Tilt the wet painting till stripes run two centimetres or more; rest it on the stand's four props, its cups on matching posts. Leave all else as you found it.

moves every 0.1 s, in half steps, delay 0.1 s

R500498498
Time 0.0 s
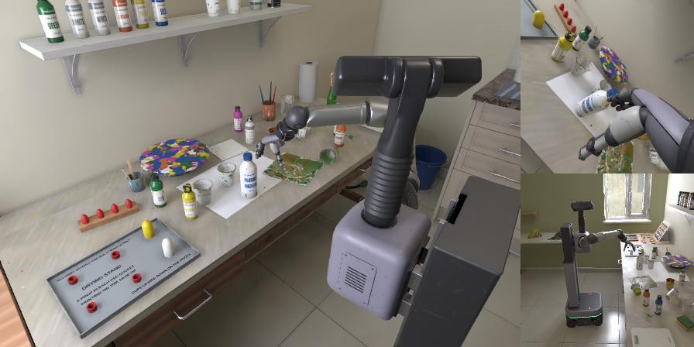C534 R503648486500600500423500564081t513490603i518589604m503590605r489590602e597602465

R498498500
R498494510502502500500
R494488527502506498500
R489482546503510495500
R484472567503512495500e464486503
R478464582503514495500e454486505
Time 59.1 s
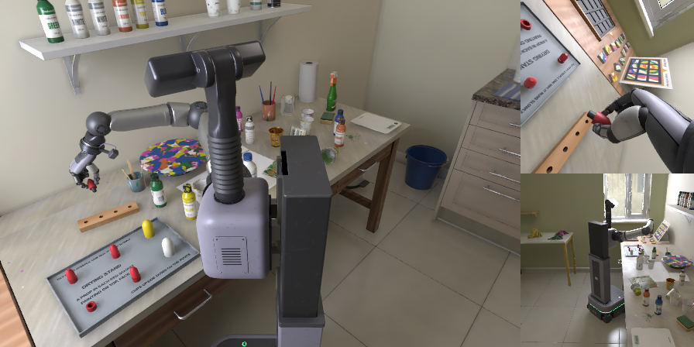C534 R364647453501598522416513448008t513525604i513553605m505538553r492536547e448609493

R509502355528500524500
R517502356528500524500
R525500357528500524500e441436418
R533500358528500524500e439438404
R542502360528498522500e441440389
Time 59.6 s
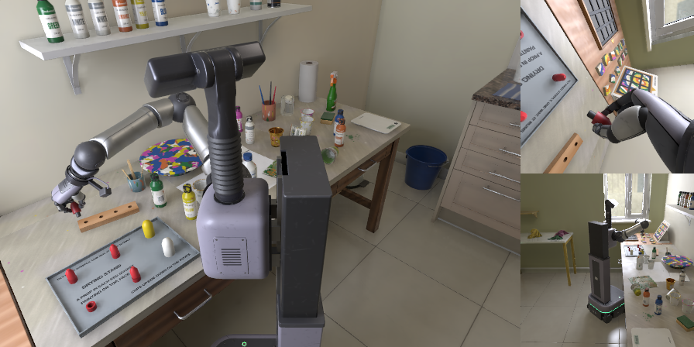C534 R366647424485590542414509450008t513525604i513553605m505538553r492536547e437597480

R548502361528498522500e447440372
R553506365528500524500e452446355
R555514366530500526500e456456339
R554534375532500526500e460474324
R550560385534500527500e464496315
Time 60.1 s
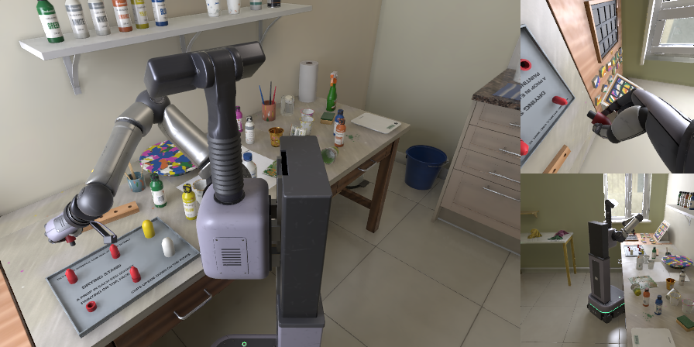C534 R376648396470575559413504451008t513525604i513553605m505538553r492536547e426585453

R541588407534500527500e468524315
R528614433535500529500e470552325
R518630459534498527500e472576342
R511638478532498526500e468604369
R507616491525498521500e471604411
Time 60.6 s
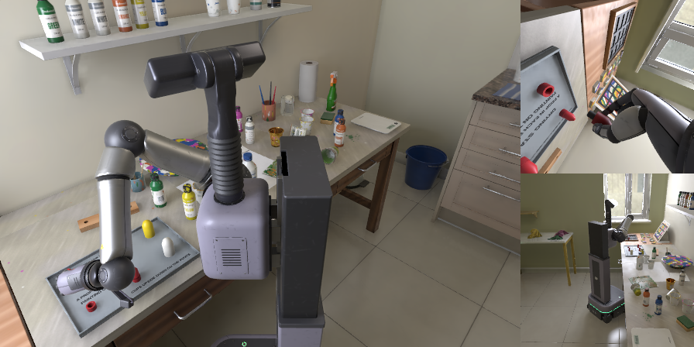C534 R382668381458551575412499452008t513525604i513553605m505538553r492536547e419590417

R506572497e479574455
R502530500
hold
R502500500
hold
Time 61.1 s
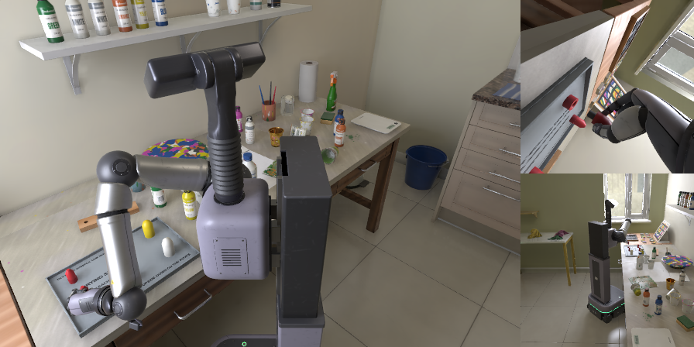C534 R382680380454541579413497451008t513525604i513553605m505538553r492536547e415604405

hold
hold
R500500500
R500500502
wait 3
R502510500502492500500
R502522502502482500500e489514510
R505532503502476500500e482524517
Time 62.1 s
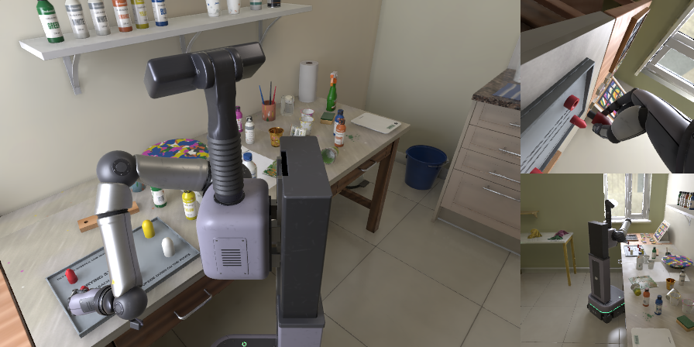C534 R382681381453541578414498449008t513525604i513553605m505538553r492536547e415604405

R505534503502474500500e482524517
R504524501
R502512502500490500500
hold
R500500500
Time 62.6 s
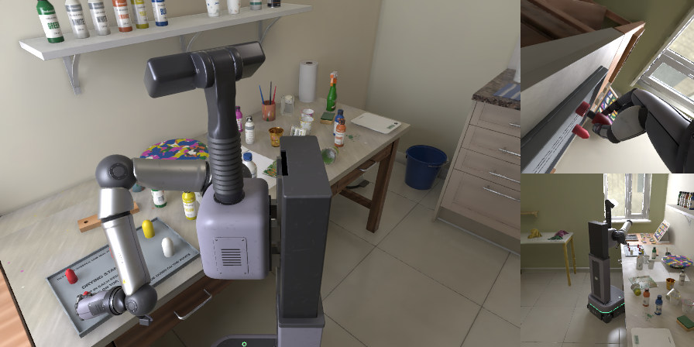C534 R383686381443540572421498438008t513525604i513553605m505538553r492536547e412607407

hold
hold
R502502498
R502506498
R500510498
R500512498
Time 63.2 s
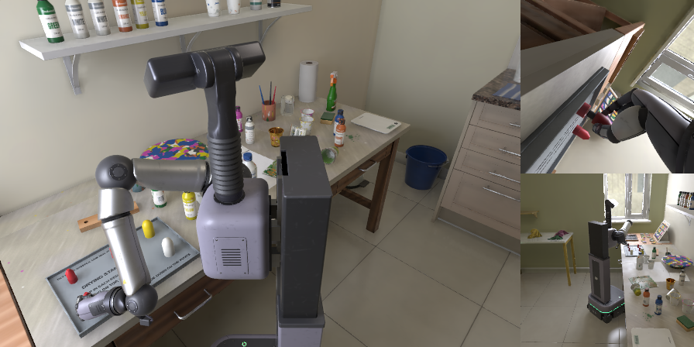C534 R383687381443540571422498438008t513525604i513553605m505538553r492536547e412608407

R500514500e494518501
R502514500e492520503
R502514500e492522503
R502516500e492522503
R500518502e494522501
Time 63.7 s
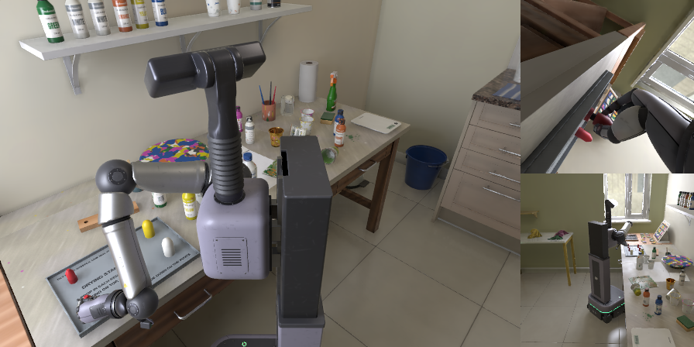C534 R383689380442540571422498438008t511525604i513553605m505538553r492536547e411611407

R500520502e491522507
R500520502
R502520502t506516495
R502520502
R500518500
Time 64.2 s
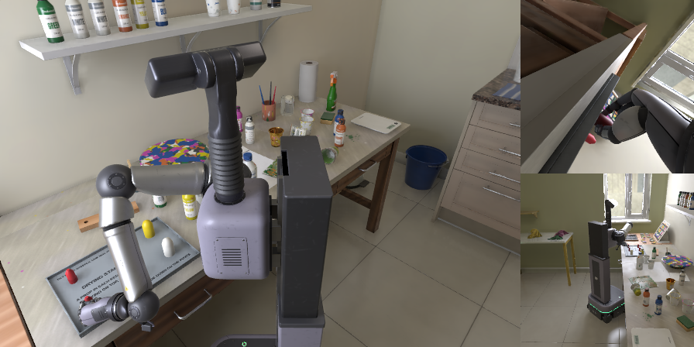C534 R383692381442540571422498438008t509526604i513554605m505538553r492536547e410614408

R500514502
hold
hold
hold
hold
